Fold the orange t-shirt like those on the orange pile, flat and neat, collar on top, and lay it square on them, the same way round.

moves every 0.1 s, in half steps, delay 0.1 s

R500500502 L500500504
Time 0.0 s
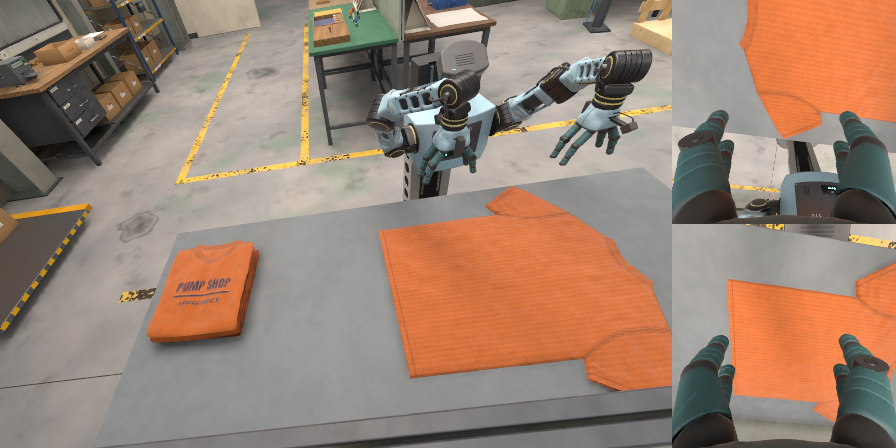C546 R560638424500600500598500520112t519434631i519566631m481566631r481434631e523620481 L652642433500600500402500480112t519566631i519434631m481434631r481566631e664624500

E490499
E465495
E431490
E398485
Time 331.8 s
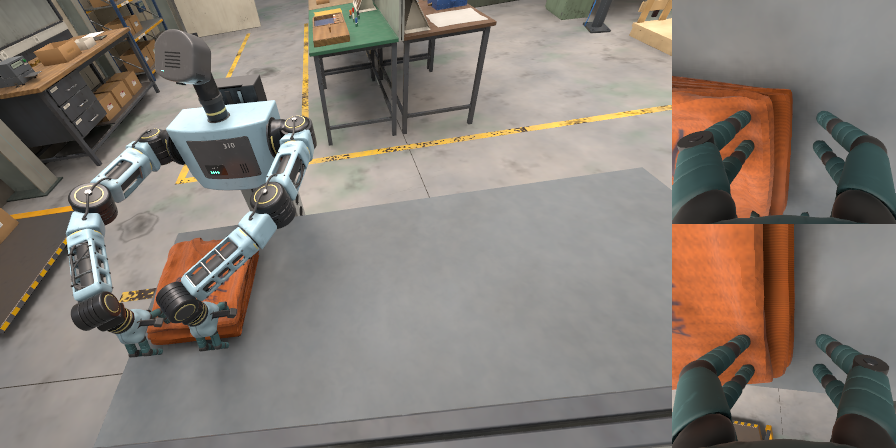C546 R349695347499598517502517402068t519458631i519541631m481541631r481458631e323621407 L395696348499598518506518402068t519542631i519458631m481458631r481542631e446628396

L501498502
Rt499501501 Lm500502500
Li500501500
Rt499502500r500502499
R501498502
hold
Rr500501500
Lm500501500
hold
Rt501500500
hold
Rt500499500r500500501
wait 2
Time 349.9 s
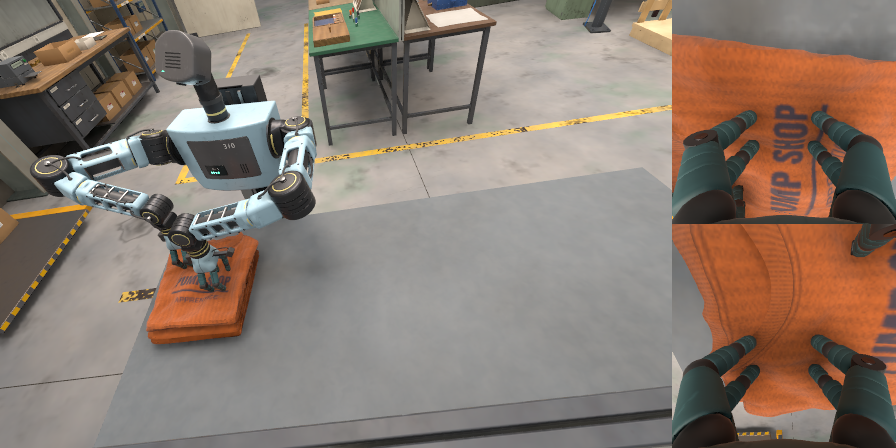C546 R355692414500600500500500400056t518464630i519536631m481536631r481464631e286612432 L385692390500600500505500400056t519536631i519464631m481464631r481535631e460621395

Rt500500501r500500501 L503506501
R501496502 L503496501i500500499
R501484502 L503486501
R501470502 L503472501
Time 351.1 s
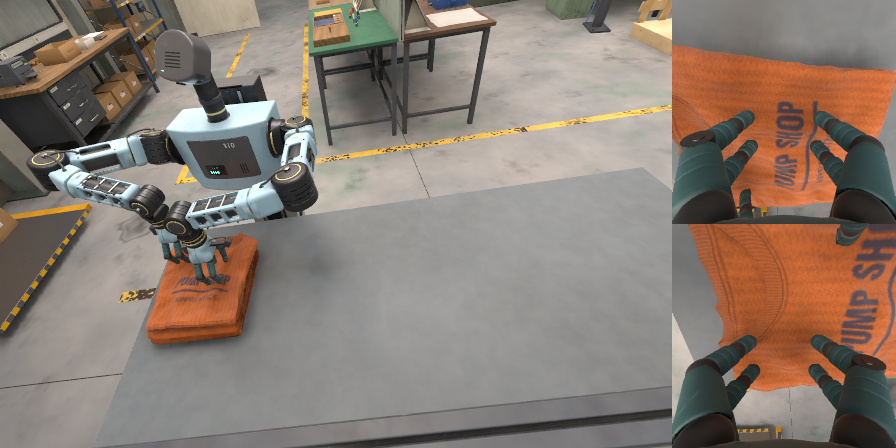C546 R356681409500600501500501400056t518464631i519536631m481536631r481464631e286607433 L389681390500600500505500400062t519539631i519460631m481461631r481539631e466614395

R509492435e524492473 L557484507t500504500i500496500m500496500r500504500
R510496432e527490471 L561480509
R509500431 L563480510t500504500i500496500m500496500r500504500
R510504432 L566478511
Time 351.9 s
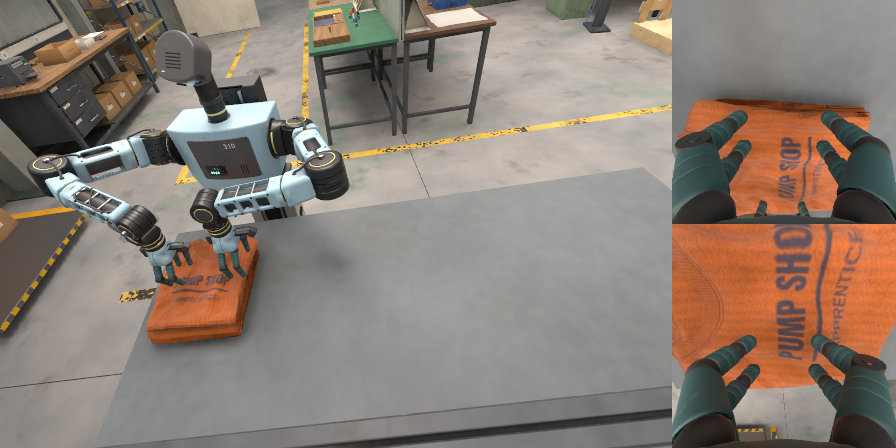C546 R358681388500600501500501400056t518464631i519536631m481536631r481464631e294607424 L409675392499600500505500400078t519547631i519453631m481454631r481547631e486612402

R504538486 L573476516t500504500i500496500m500496500r500504500
R501546497 L573474516m500497500
R501546502 L573474516t500503500i500496500m500496500r500504500
R499540503 L573474516
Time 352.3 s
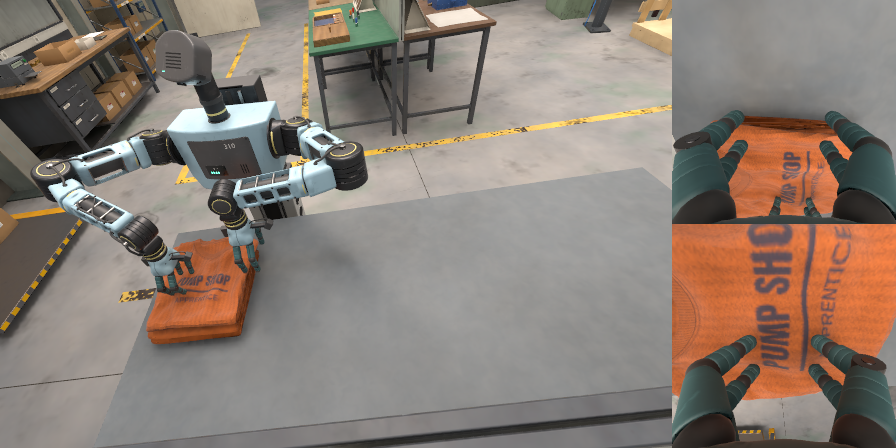C546 R359686385500600501500501400056t518464631i519536631m481536631r481464631e296609422 L420671394499600500505500400085t519551631i519450631m481450631r481550631e495611406

R499532503 L572476517t500504500i500495500m500496500r500505500e562494552
R499524503 L570476518
R499518503 L567476517t500504500i500496500m500496500r500504500
L565476518i500497500r500503500
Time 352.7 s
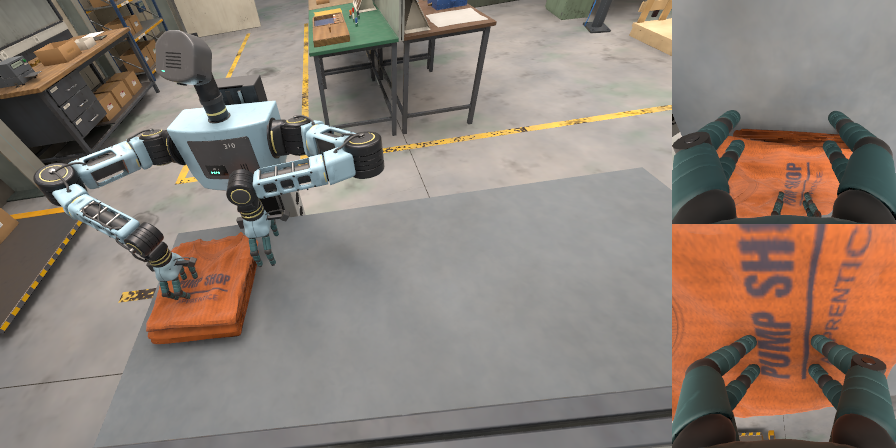C546 R359692385500600500500500400056t518464631i519536631m481536631r481464631e296612421 L433667397499600500505500400094t519555631i519445631m481446631r481555631e508611417

L563476517t500503500i500496500m500496500r500504500
R498496501 L557478516
R498486501i500500501 L555478515t500504500i500496500m500496500r500504500
R498470501r500500499e500480504 L550480515
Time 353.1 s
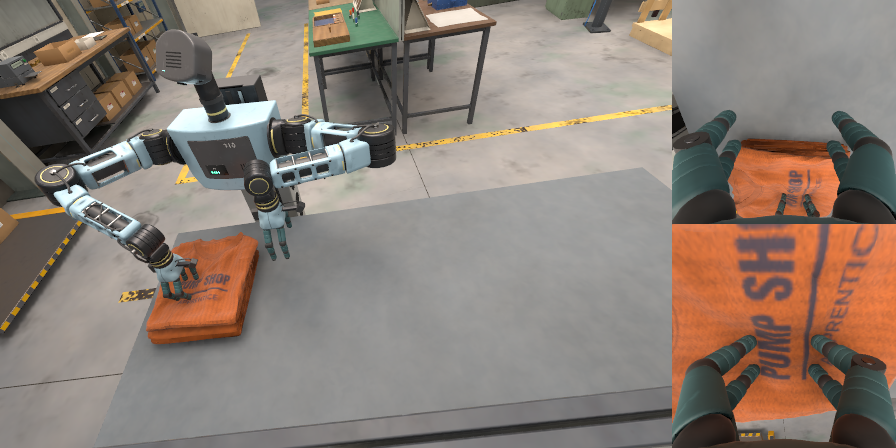C546 R359693385500600500500500400056t518464631i519536631m481536631r481464631e296612421 L442664399499600500505500400101t519558631i519441631m481442631r481559631e514612425

R499458503t500500499 L546482515t500504500i500496500m500496500r500503500
R501446502 L540484514r500502500
R501444502 L536486514
R499458503 L524490509500502500500
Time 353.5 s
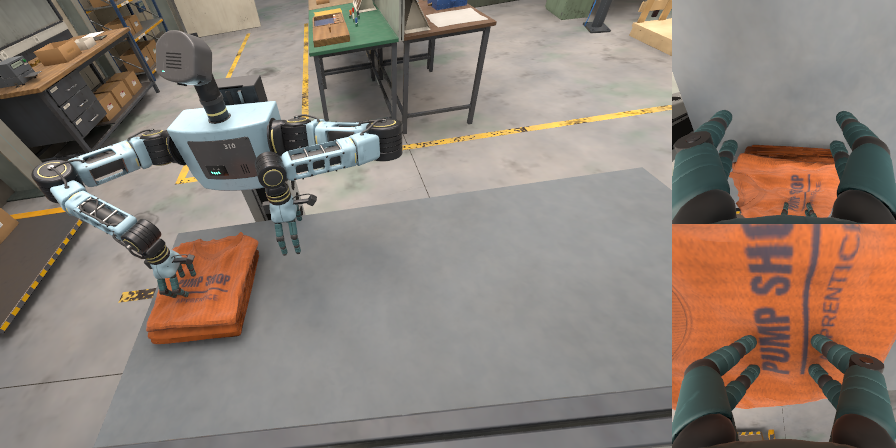C546 R359686385500600500500500400056t518464631i519536632m481536631r481464631e296608423 L451660401500600500505500400110t519563631i519437631m481437631r481562631e520614434

R499476503i500500499
hold
Rt500500501r500500501
hold
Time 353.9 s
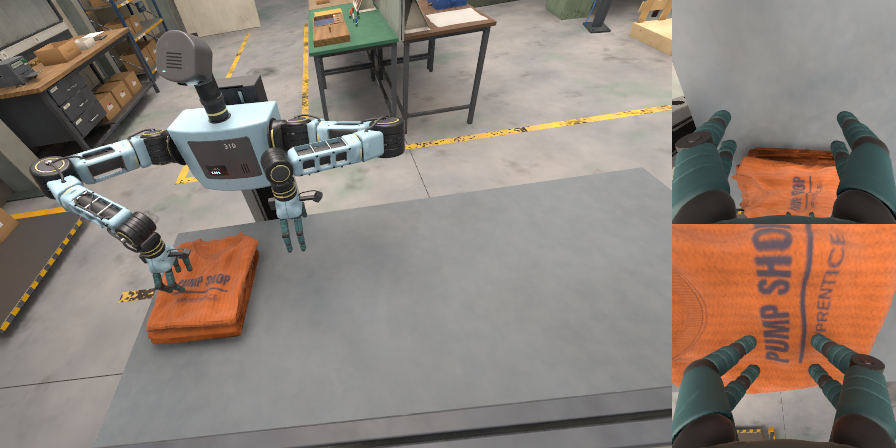C546 R359682385500600500500500400056t518464630i519536631m481536631r481464630e295607423 L453659402499600500504500400111t519563631i519436631m481437631r481563631e521614436

hold
hold
L499498503
R498500501 L498498501
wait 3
R496490505t500498499i500503500m500502500r500497499
R494480506t500495499i500505500m500505500r500495499
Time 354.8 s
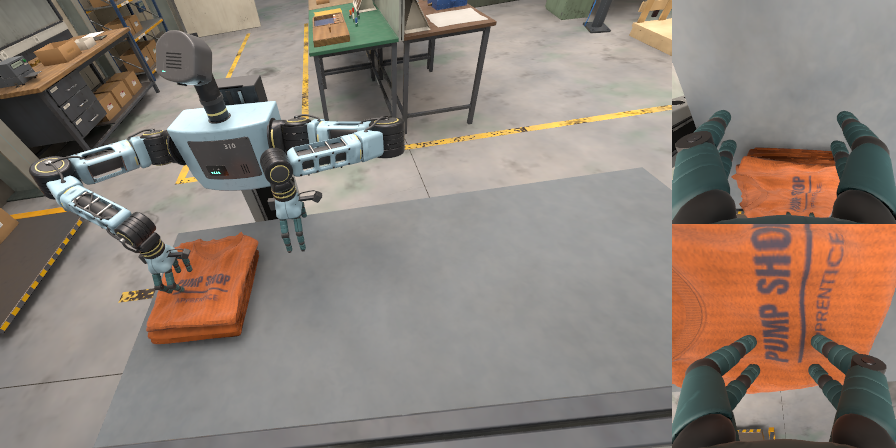C546 R359682385500600500500500400056t518464631i519536631m481536631r481464631e295607423 L453659402500600500504500400111t519563631i519436631m481437631r481563631e521614436

R490468506t500496500r500495500
R488462507t500495500i500505500m500505500r500495500
R483458510i500504500m500504500
R477454513t500495500i500505500m500505500r500495500
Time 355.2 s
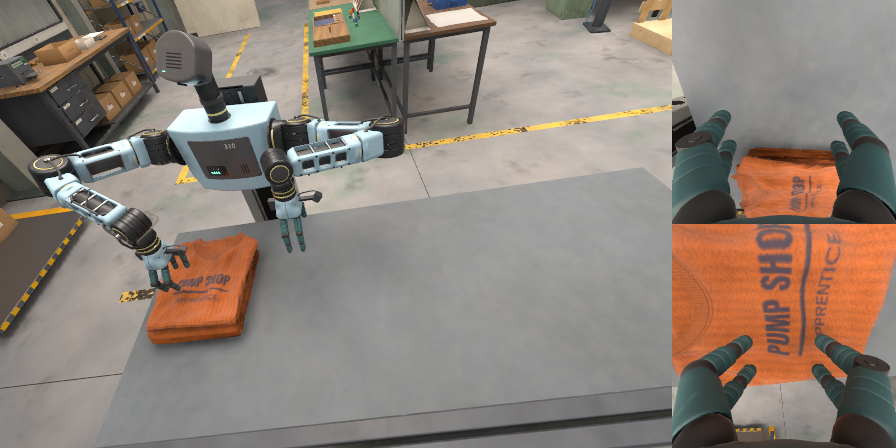C546 R357677386500600500500500400066t518458631i519541631m481541631r481459631e293606426 L453659402499600500504500400111t519563631i519436631m481437631r481563631e521614436

R472454516i500504500m500504500
R467452519t500495500i500505500m500505500r500495500
R460452523i500504500m500504500r500496500
R452454525t500495500i500505500m500505500r500495500e467488547
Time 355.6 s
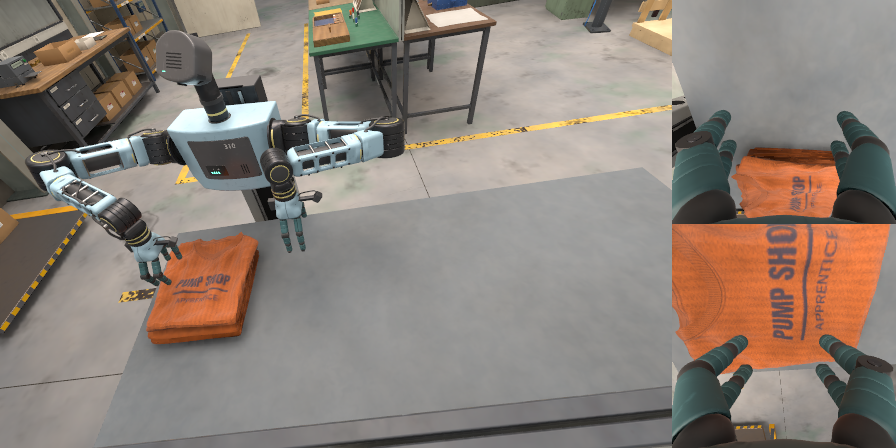C546 R353670388500600500500500400077t518453631i519546631m481546631r481454631e289604431 L453659402499600500504500400111t519563631i519436631m481437631r481563631e521614436

R445454529i500504500m500504500r500496500
R440456532t500495500i500505500m500505500r500495500
R435458535i500504500m500504500r500496500
R429462538t500495500i500506500m500506500r500494500
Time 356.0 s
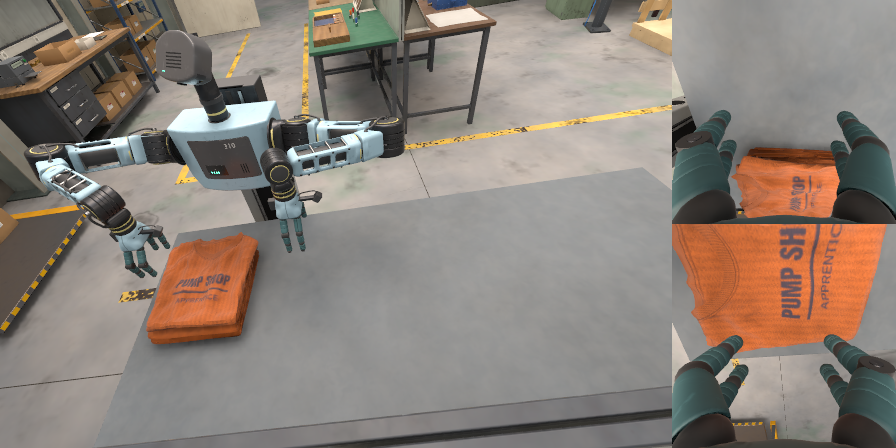C546 R344662392500600500500500400087t518448631i519551631m481551631r481449631e282604441 L453659402499600500504500400111t519563631i519436631m481437631r481563631e521614436

R423464539t500497500r500496500
R420468541t500495500i500505500m500505500r500495500
R418470542t500497500
R418474542t500495500i500505500m500505500r500495500
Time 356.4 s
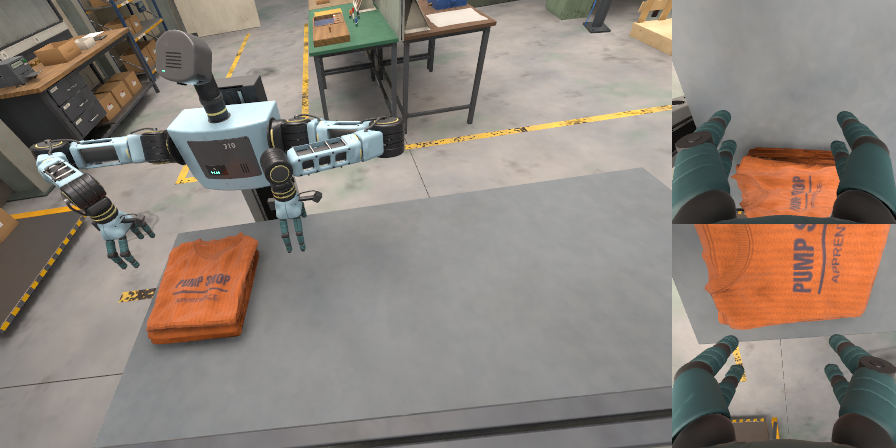C546 R332657398501600500500500400097t518443631i519556631m481556631r481444631e276608454 L453659402499600500504500400111t519563631i519436631m481437631r481563631e521614436

R420478541t500497500
R424480541t500496500i500505500m500505500r500495500
R431484537
R440486532
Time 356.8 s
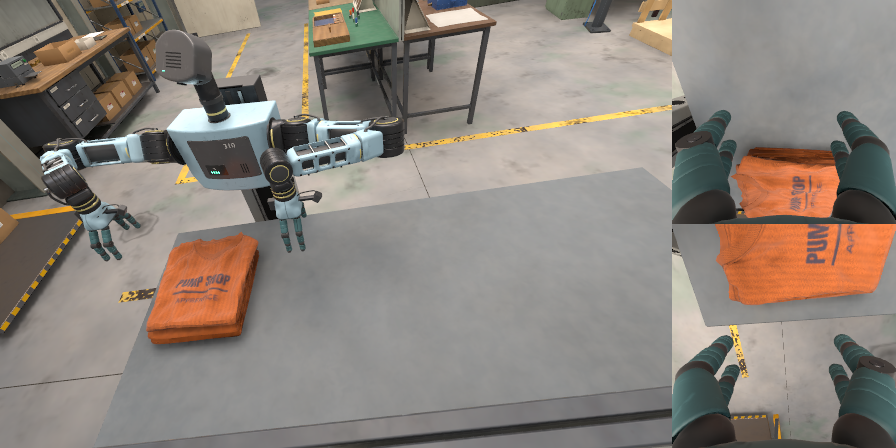C546 R319653405501600500500500400107t518438631i519562631m481562631r481438631e273614466 L453659402499600500504500400111t519563631i519436631m481437631r481563631e521614436

R457492522
R477496513
hold
hold
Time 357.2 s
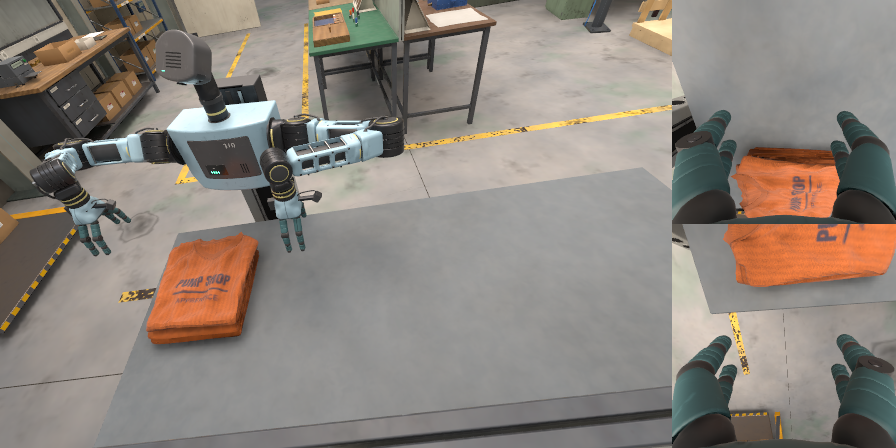C546 R312652408500600500500500400110t518437631i519563631m481563631r481437631e272617470 L453659402500600500504500400111t519563631i519436631m481437631r481563631e521614436

hold
hold
hold
hold
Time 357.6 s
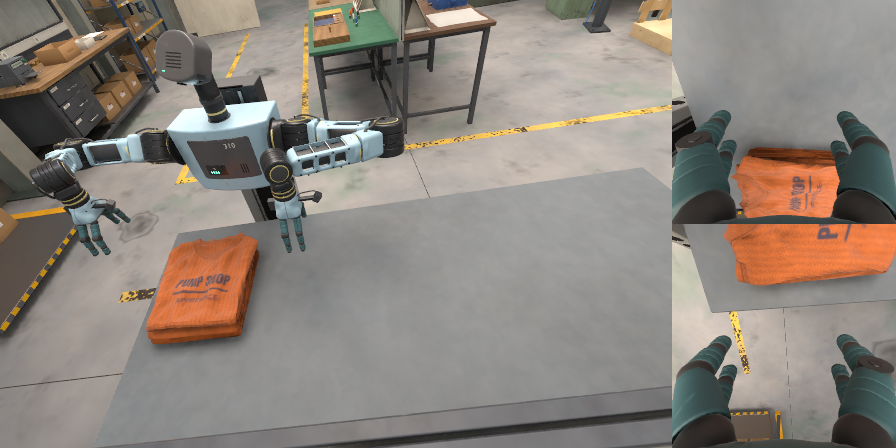C546 R312652408500600500500500400110t518437631i519563631m481563631r481437631e272617470 L453659402500600500504500400111t519563631i519436631m481437631r481563631e521614436

hold
hold
hold
hold
